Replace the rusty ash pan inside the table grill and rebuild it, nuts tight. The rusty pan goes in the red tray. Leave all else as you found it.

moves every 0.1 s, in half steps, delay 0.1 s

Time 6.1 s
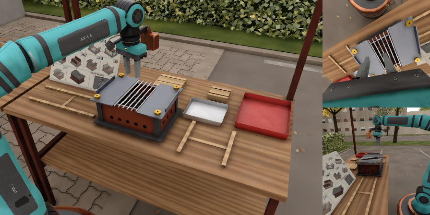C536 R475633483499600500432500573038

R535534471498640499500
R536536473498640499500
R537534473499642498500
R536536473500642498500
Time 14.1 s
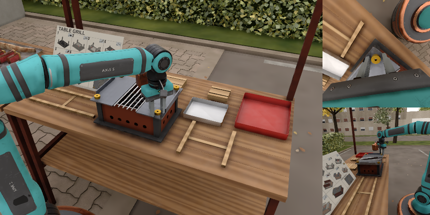C536 R498664467500600500404500471034

R498498499500648500500
R498498500500650500500
R498498498500650498500
R497498499499650498500
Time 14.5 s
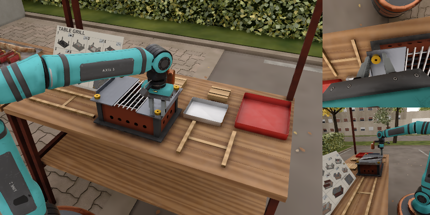C536 R498664467500600500413500550034

R497498499499648498500
R497496500500648500500
R498496499500648500500
R498496499500648500500
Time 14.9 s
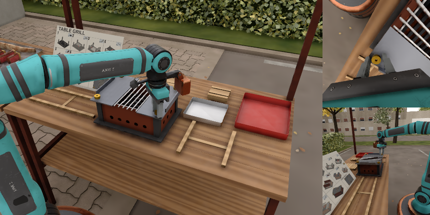C536 R498664467500600500477500597034

R499498498500648500500
R498498500500650500500
R498498498500650500500
R497498499500650500500
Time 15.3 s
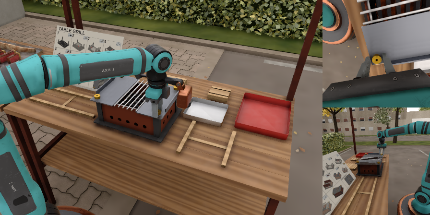C536 R498664467500600500555500583034

R499498498498632501500
R499498499497590500500
R500498500498546499466
hold
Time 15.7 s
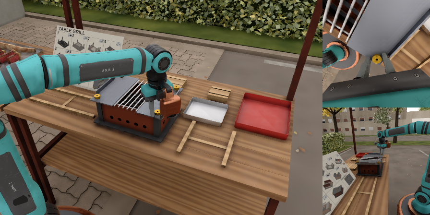C536 R498664466500600500592500539034

hold
hold
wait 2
R496498499500454500500
R496498499500410500500
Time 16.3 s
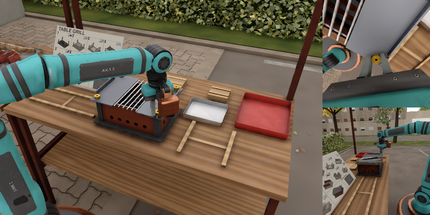C536 R498664467500600500592500540024

R496498498500370500500
R497498498500354500500
R496498499500350500500
R496498498500348500500
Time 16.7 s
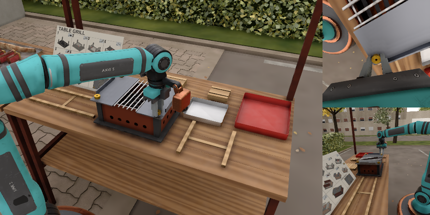C536 R498664467500600500542500591024

R495498498500350500500
R496498499500350500500
R496498498500350500500
R496498497500348500500
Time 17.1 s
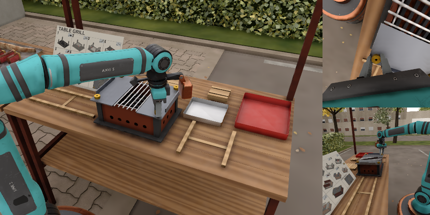C536 R498664467500600500463500593024

R494498498500348500500
R495498497500348500500
R496498499500348500500
R496498498500350500500
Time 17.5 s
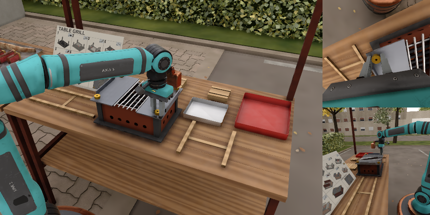C536 R498664467500600501407500536024

R495498498498350501500
R495498497498350500500
R496498498498348500500
R497498497500348500500
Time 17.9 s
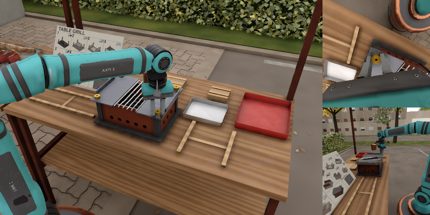C536 R498664467500600500410500457024

R496498498500348500500
R497498498500348500500
R496498498500348500500
R496498497500350500500
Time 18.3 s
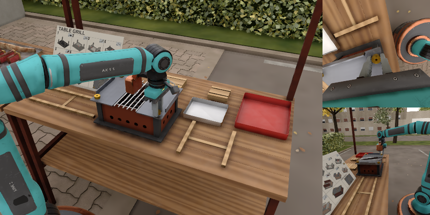C536 R498664467500600500470500405024

R495498497500354500500
R496498498500390500500
R496498498500434500510
hold
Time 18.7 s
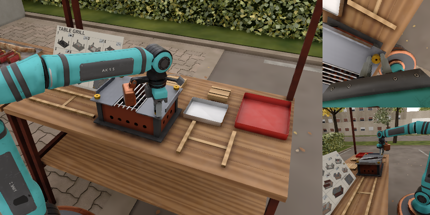C536 R498664467500600500534500406028

hold
hold
R498498499500504500500
R498498499500540500500
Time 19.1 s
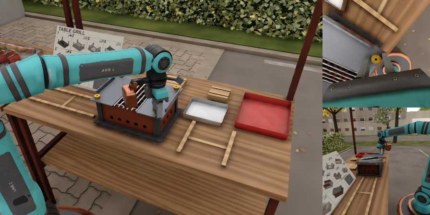C536 R498664466500600500537500407034

R498498499500584500500
R498498499500624500500
R498498500500642500500
R498498500500648500500
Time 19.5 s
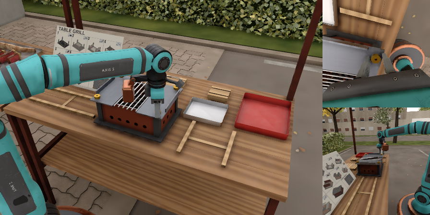C536 R498664467500600500484500401034

R498498498500648500500
R499498498500648500500
R499496498500648500500
R499496499501650499500
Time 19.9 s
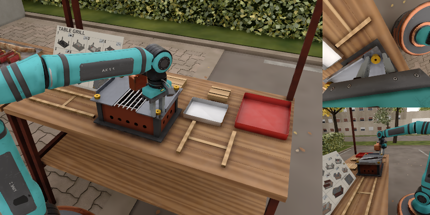C536 R498664466500600500418499443034

R498498499501650498500
R498498499501650498500
R498498500500648500500
R498498500500648500500
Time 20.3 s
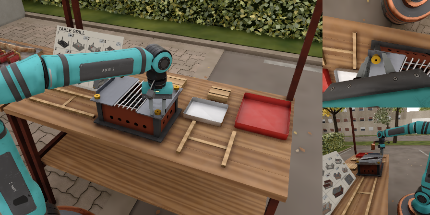C536 R498664467500600500402500522034

R498498498500648500500
R497498499499650498500
R497498500499650498500
R497498500499650499500
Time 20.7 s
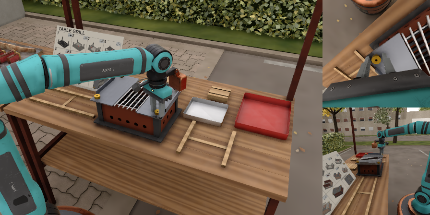C536 R498664467500600500449500586034

R498498499500648500500
R498498499500648500500
R498496498500648500500
R498496500500650500500
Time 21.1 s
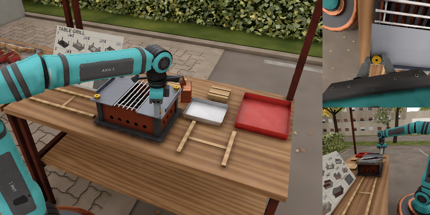C536 R498664467500600500527500596034

R498498499500650500500
R497498499500646500500
R499498498500612500500
R498498499498568499466
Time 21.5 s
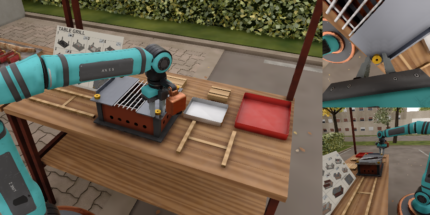C536 R498664466500600501587500549034

hold
hold
hold
R496498499499496502500
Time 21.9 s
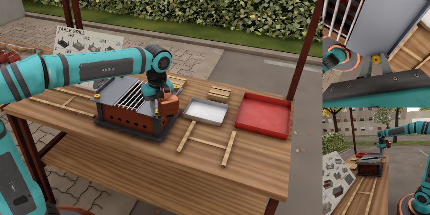C536 R498664467501600500593499537025

R496498499499462502500
R496498499499418502500
R496498498499378502500
R497498498499358502500
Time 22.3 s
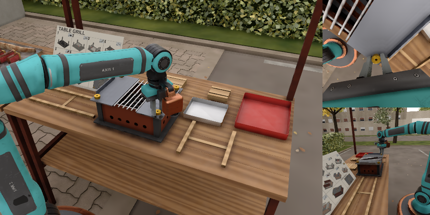C536 R498664467500600500576500564025

R496498499500350500500
R496498498500350500500
R495498498500348500500
R495498497500348500500
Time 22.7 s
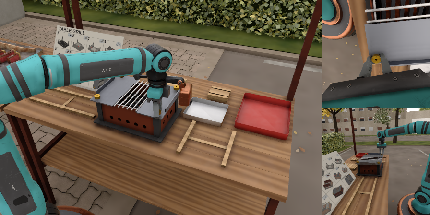C536 R498664467500600500507500600024

R496498498500348500500
R496498497500350500500
R496498499500350500500
R497498498500348500500
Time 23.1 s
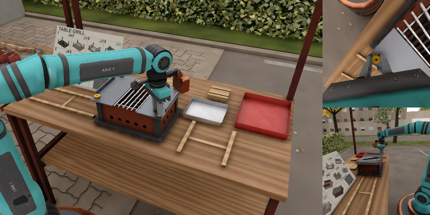C536 R498664467500600500432500573024

R496498499500348500500
R496498498500348500500
R495498498500348500500
R495498497500348500500
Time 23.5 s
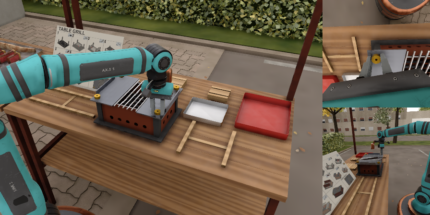C536 R498664467500600500400500500024

R496498498500348500500
R496498497500350500500
R496498498500350500500
R497498498500350500500
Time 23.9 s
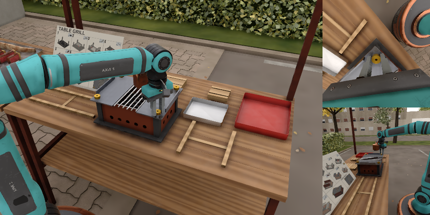C536 R498664467500600500431500427024

R496498498500348500500
R496498498500348500500
R495498498500350500500
R496498499500380500500
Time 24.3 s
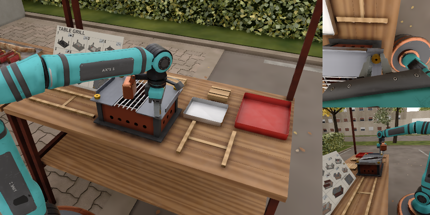C536 R498664467500600500506500400024

R496498498500424500510
hold
hold
hold
